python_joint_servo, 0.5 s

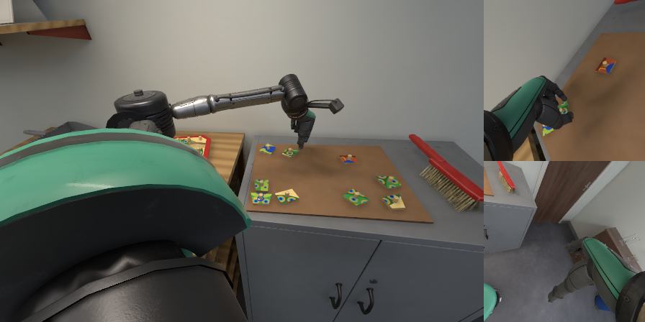R joints 109 96 -60 138 -82 94 -138, 320 -300 1205, 0 0 -100, 100 0 0, 96, tips 15 -12 123, 21 106 124, 4 106 125, -13 107 122, -28 104 102. L joints 66 83 -63 99 59 -64 49, 517 486 992, -1 1 -100, -89 -46 0, 15, tips 15 -26 124, 15 -68 125, 6 -43 74, -10 -40 66, -21 -39 59. Torso joints 289. Base. Head 60 35. Camera 79 77 1359, 36 71 -60, 86 -50 -7
right.servo_j([1.910, 1.679, -1.043, 2.407, -1.437, 1.642, -2.402])
right.gripper.move(0.096)
right.move_thumb(0.015, -0.012, 0.123)
right.move_index(0.021, 0.106, 0.124)
right.move_middle(0.004, 0.106, 0.125)
right.move_ring(-0.013, 0.107, 0.122)
right.move_little(-0.028, 0.104, 0.102)
left.servo_j([1.155, 1.441, -1.096, 1.723, 1.028, -1.118, 0.856])
left.gripper.move(0.015)
left.move_thumb(0.015, -0.026, 0.124)
left.move_index(0.015, -0.068, 0.125)
left.move_middle(0.006, -0.043, 0.074)
left.move_ring(-0.010, -0.040, 0.066)
left.move_little(-0.021, -0.039, 0.059)
torso.move(0.289)
base.move(0.000, 0.000, 0.000)
head.move(1.049, 0.606)

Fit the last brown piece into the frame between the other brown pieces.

right.servo_j([1.910, 1.678, -1.043, 2.405, -1.436, 1.642, -2.402])
left.servo_j([1.313, 1.056, -1.141, 1.236, 1.368, -0.995, -0.003])
left.move_middle(0.006, -0.044, 0.074)
head.move(1.048, 0.606)
